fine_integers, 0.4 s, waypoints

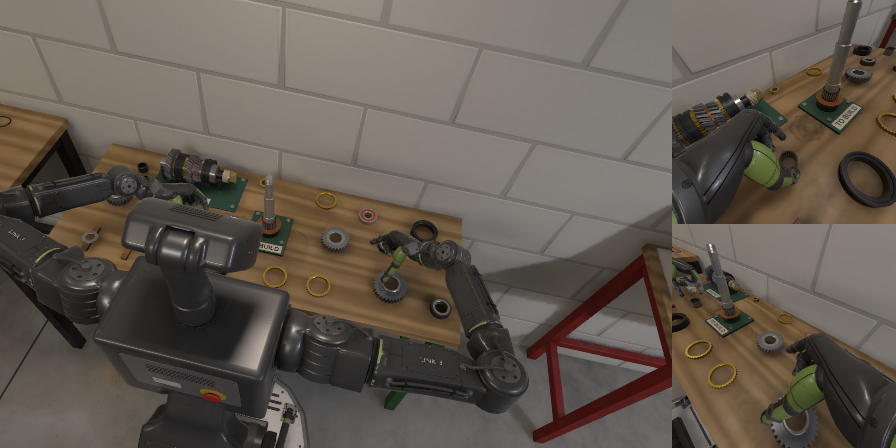R 393 -309 895, -18 48 -86, 92 40 3, 69, tips 15 -10 123, 15 104 124, 6 44 74, -10 40 66, -21 39 60. L 425 202 841, -19 -48 -86, -93 37 -1, 31, tips 15 -15 124, 15 -79 126, 6 -44 74, -10 -40 66, -22 -39 60. Base. Camera -280 -214 1895, 60 3 -80, 20 -97 12
39264,-30868,89467,-14542,-22459,-4298,6886,1517,-991,12350,1497,10437,12413,632,4353,7389,-972,4023,6586,-2111,3899,5961,42495,20250,84080,14889,-22107,4219,3140,1498,-1468,12444,1519,-7863,12562,622,-4355,7428,-984,-4016,6617,-2154,-3913,5967,0,0,0

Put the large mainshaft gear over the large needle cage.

39023,-32481,89073,-14545,-22459,-4292,7002,1517,-1196,12343,1450,10482,12386,632,4357,7376,-974,4022,6597,-2084,3905,5928,42500,20245,84077,14880,-22098,4230,3061,1507,-1461,12446,1522,-7871,12493,622,-4334,7462,-990,-4020,6577,-2134,-3915,5970,-25,-18,2
